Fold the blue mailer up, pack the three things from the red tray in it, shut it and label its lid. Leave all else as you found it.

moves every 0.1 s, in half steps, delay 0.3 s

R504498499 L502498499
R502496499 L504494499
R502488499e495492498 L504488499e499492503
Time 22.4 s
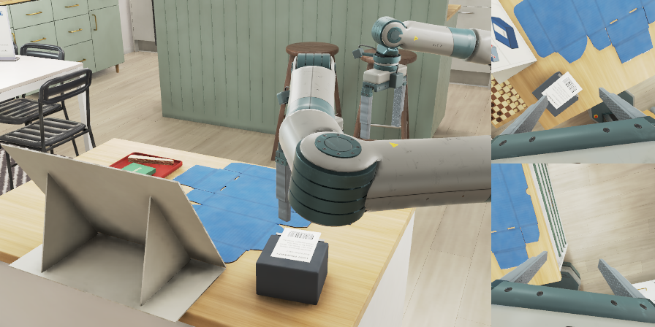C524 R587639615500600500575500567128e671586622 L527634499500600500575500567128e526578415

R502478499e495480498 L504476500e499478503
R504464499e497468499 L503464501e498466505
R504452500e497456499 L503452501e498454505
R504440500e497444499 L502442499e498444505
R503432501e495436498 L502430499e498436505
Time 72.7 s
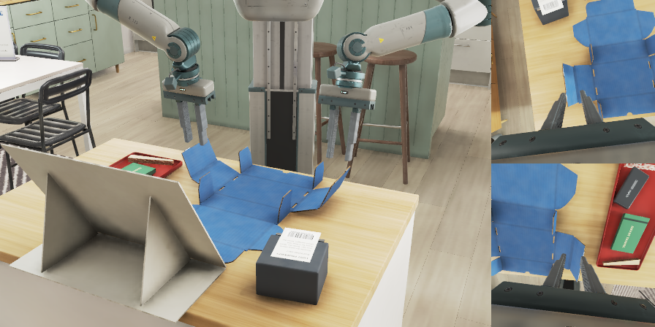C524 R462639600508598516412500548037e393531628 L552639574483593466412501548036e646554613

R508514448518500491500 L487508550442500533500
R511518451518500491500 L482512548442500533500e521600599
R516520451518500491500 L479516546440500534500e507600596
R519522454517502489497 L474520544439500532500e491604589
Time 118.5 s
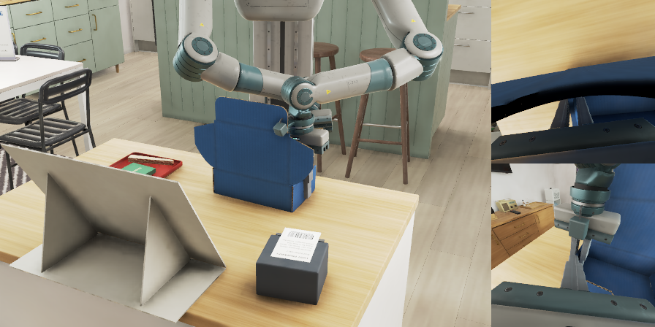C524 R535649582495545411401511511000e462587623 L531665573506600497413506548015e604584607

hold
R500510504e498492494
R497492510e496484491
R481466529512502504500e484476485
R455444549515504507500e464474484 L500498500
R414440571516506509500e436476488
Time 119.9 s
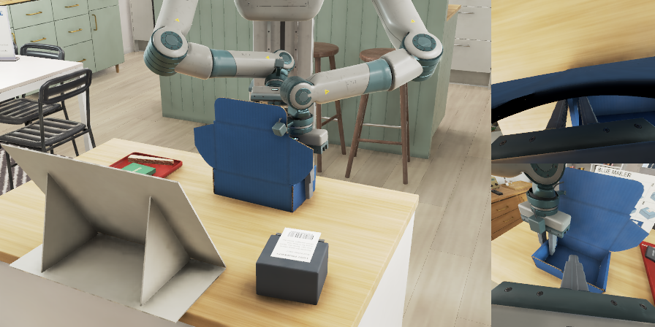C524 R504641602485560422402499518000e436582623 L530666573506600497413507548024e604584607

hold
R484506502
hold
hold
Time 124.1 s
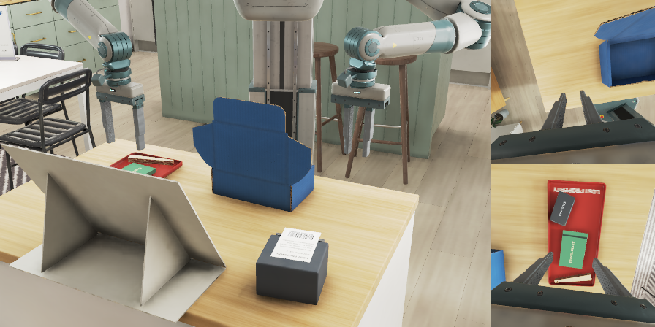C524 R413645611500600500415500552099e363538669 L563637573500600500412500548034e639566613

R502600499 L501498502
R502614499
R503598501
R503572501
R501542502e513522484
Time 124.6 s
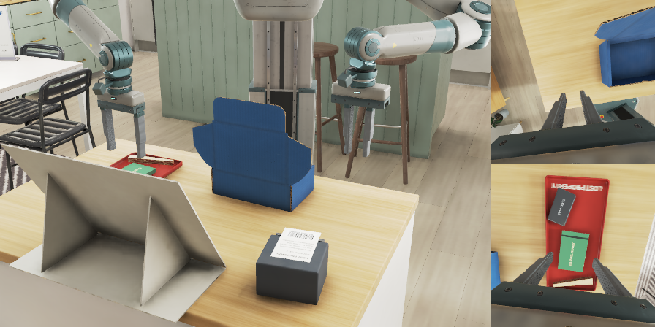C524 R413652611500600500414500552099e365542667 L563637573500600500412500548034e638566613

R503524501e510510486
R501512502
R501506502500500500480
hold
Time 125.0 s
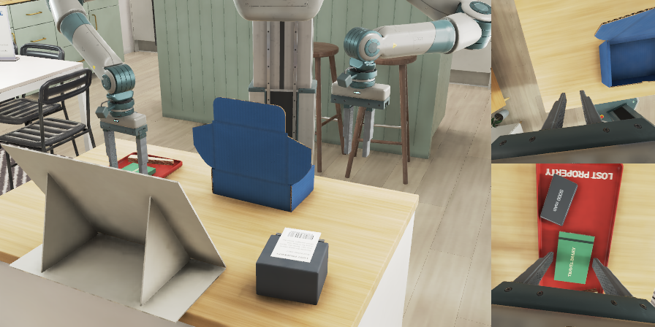C524 R413666610500600500414500552099e368549663 L563637573500600500412500548034e638566613

hold
hold
R501496502500500500491
R501482504500500500490
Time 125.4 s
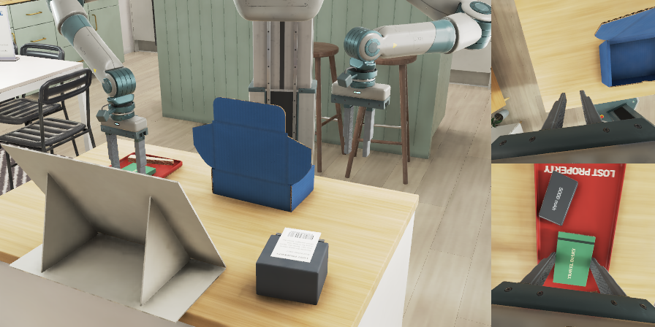C524 R413667610500600500414500552085e368550663 L563637573500600500412500548034e638566613

R504462505
R512432510
R524408519499494503500
R548396531500470504500
R569396540499442509500e496454489
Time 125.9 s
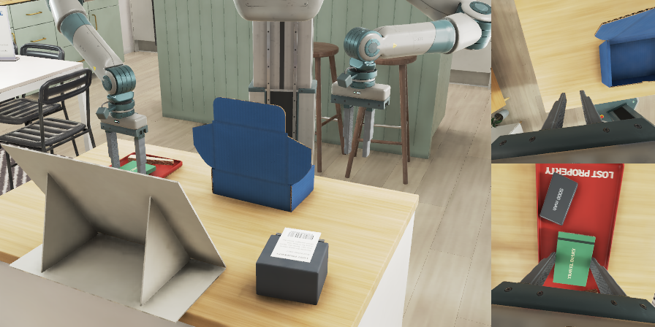C524 R413663611500600500414500552085e367548664 L563637573500600500412500548034e638566613

R596408543498420511500e513464461
R612424541497408514500e529474435
R627444529497404514500e549488409
R634458515499404513500e570496386
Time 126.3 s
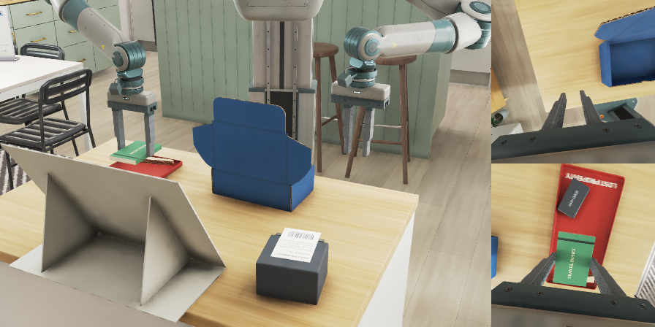C524 R422648616497600498405497530085e366541665 L563637573500600500412500548034e638566613

R640470496499404513500e588500370
R640478481499404513500e604500364
R639486466497404514500e616500366
R637492454496404512500e623494374
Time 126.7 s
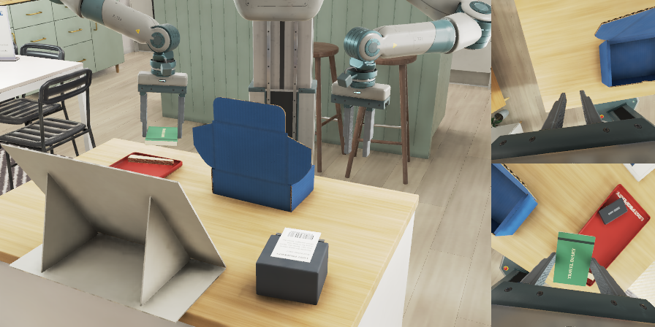C524 R442640619491599493403490479085e375540649 L563637573500600500412500548034e638566613

R634498447496404512500e629492384
R631502439496408512500e631484394
R628506436497430508500
R626508431498456505500
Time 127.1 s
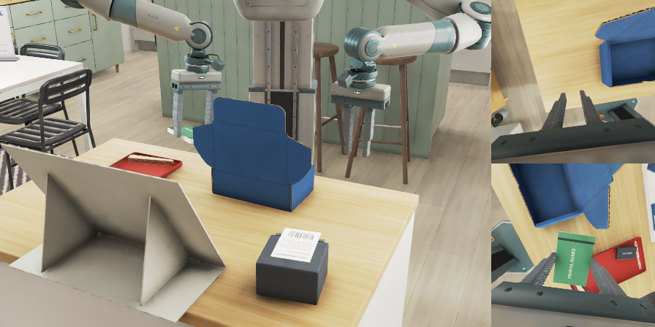C524 R461639613489599487423484438085e388540633 L563637573500600500412500548034e638566613

R623512430
R620514428
R615514431e611518455
R604514435e604520465
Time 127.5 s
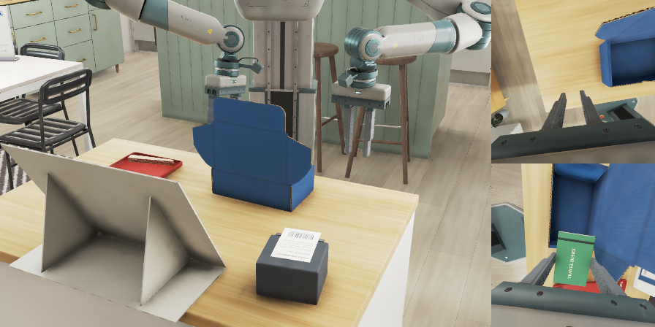C524 R481640603490598483451480415085e408538618 L563637573500600500412500548034e638566613

R586514446e588514473
R567512457
R541506474
hold
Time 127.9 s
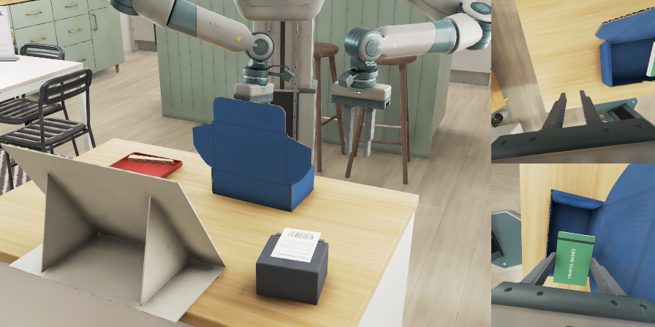C524 R500643591489598483453480414085e430542609 L563637573500600500412500548034e638566613

hold
R501498502
hold
hold
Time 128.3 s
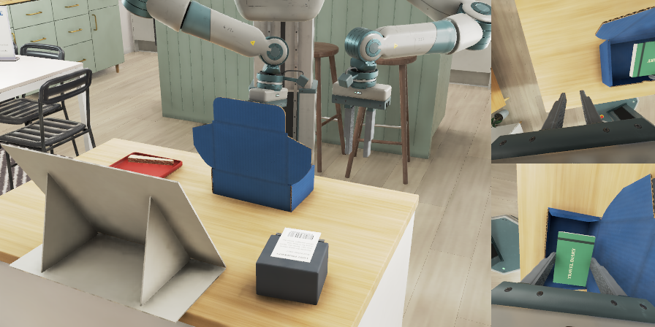C524 R506644587490598482453480414085e436543608 L563637573500600500412500548034e638566613

hold
hold
R496498501
R494496502
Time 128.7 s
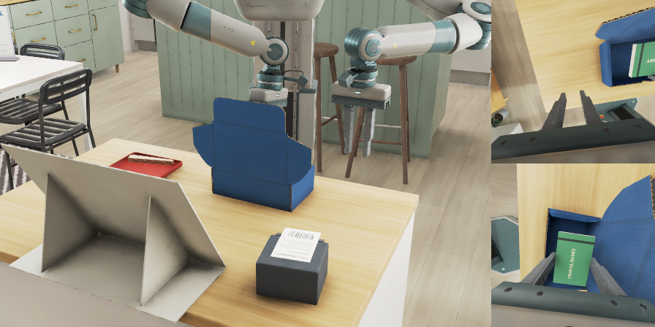C524 R506644587490598482453479414085e436543608 L563637573500600500412500548034e638566613

hold
hold
hold
R499498503
hold
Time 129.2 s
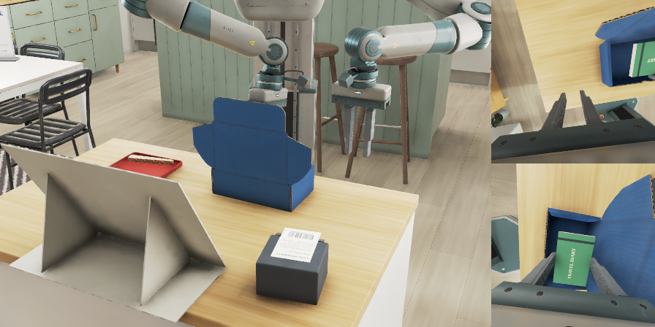C524 R506644587490598482453479414085e435543608 L563637573500600500412500548034e639566613

hold
R499536503502500499500
R497574503505500496500
R497608503509498495500
R497614503510498492500
R497592503512500491500
R497564503514500491500e501542513
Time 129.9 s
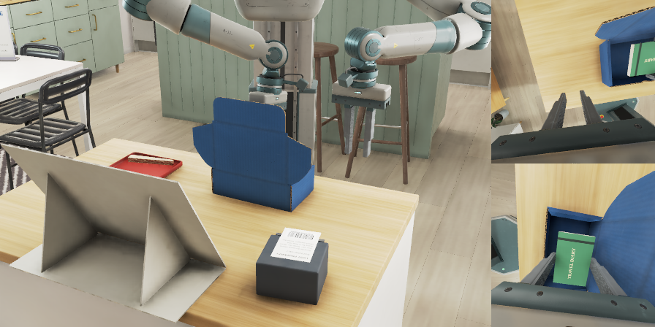C524 R506651587491598484453481414085e436549609 L563637573500600500412500548034e639566613

R499536503512500491500
R499520503512500493500
hold
R499504503506500498510
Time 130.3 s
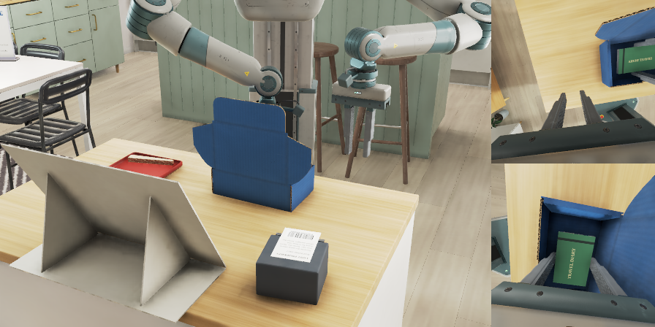C524 R505664587494599490452488413085e436557611 L563637573500600500412500548034e638566613

R499500503501500497506
hold
hold
R499496503498500501500
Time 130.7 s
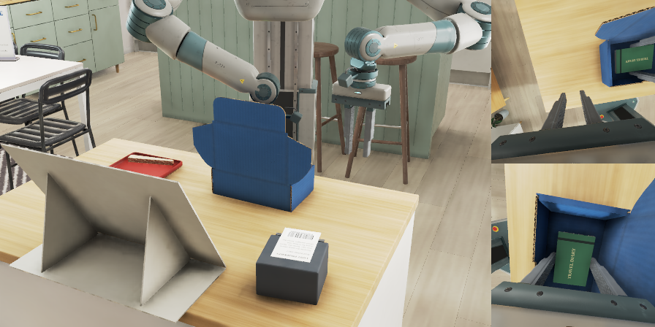C524 R506667587497600495452494412092e436558612 L563637573500600500412500548034e639566613

R499480503495500504500
R498458501489500506500
R498426501483500511500
R495402504479500512500e499432481
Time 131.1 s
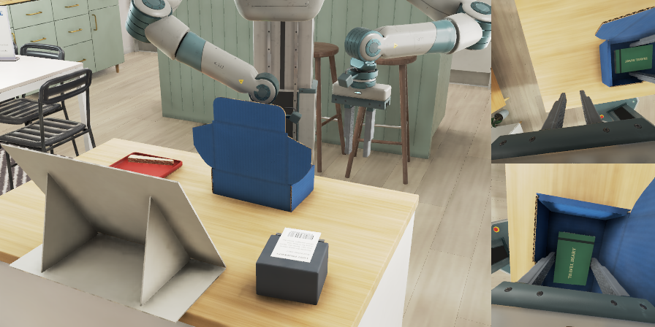C524 R506667587498600495452495412091e436558612 L563637573500600500412500548034e639566613

R488386513482500509500e491420482
R476386526489500506500e470420490
R447398546
R418414566
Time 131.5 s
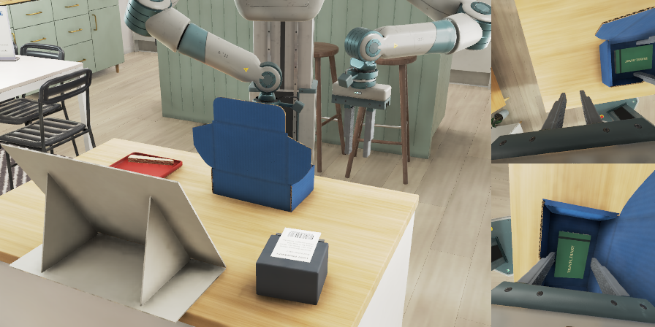C524 R506658587494599488452486413091e436553610 L563637573500600500412500548034e639566613

R391438580
R377458588500502500500e379464546
R369474588502514499500
R364484586501530497496
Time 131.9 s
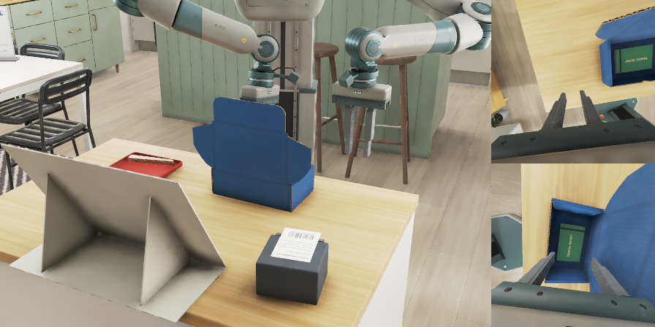C524 R497641594491598483453481414091e423539611 L563637573500600500412500548034e638566613

R362490581502554495500
R357496574503574492495e362508600
R353498558503588490500e365504611
R349502541503594490496
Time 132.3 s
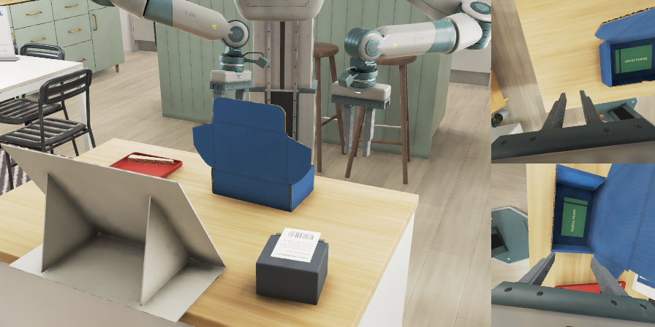C524 R477636607491598483445481418087e403537621 L563637573500600500412500548034e639566613

R349506508502594489500
R351510480502594489496
R359512449502596489500
R365516427503596490496e451496568
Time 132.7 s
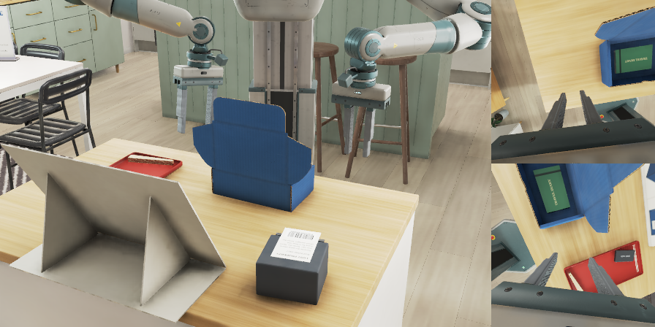C524 R454636615490599489414486451077e382537640 L563637573500600500412500548034e639566613

R375516408501596491500e473498540
R385518396501596491495e489504517
R393516387500594489500e503508497
R400518384500594489500e516514479
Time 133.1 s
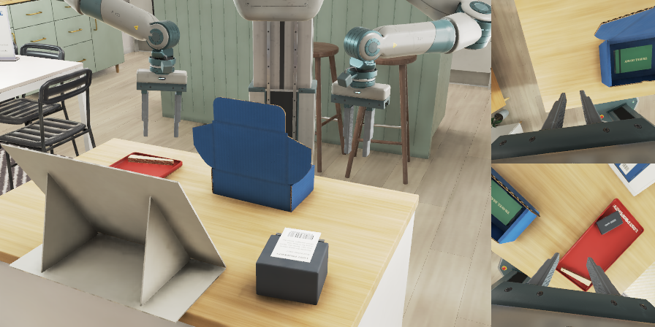C524 R435638609492600495401492494069e373537652 L563637573500600500412500548034e639566613

R410516387499586492500
R421514393499574492500
R437512408499550496500
R451510427
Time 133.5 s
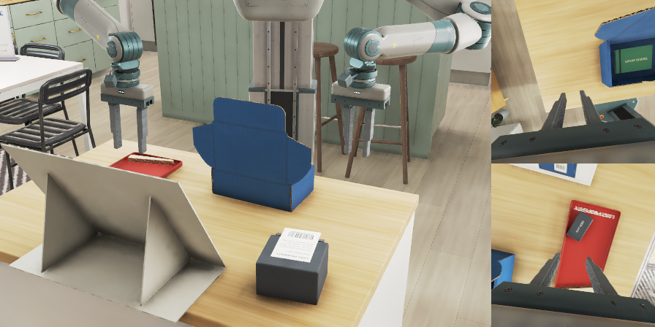C524 R415642590497600500413497550064e372538652 L563637573500600500412500548034e638566613

R471506453498510501500 L501498502
hold
hold
hold
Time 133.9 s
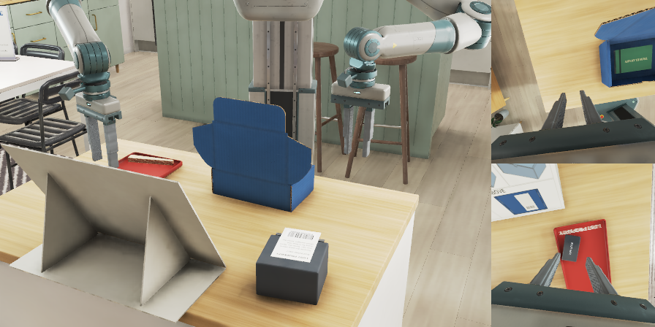C524 R405644576500600501430499572064e376541647 L563637573500600500412500548034e638566613

hold
R501498502
hold
R503498501
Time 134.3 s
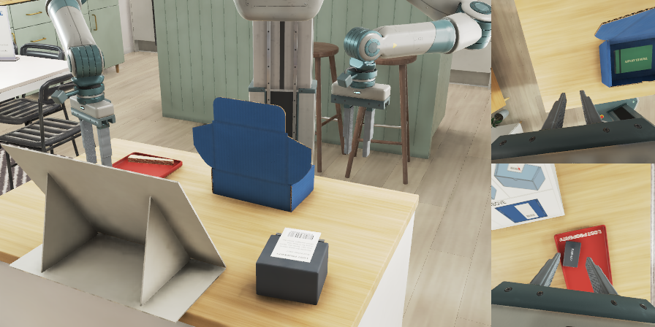C524 R404644574500600500430500572064e377541647 L563637573500600500412500548034e638566613

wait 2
R503530501
R503564501
R503600501e532554477
R502612499e538562475
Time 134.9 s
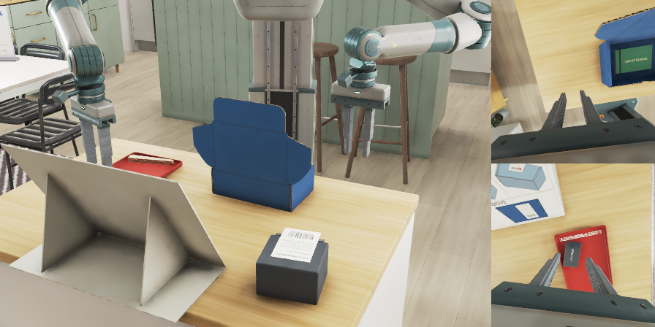C524 R404644573500600500430500572064e377542646 L563637573500600500412500548034e638566613

R502598499e535552478
R501570502
R501544502
R499524503
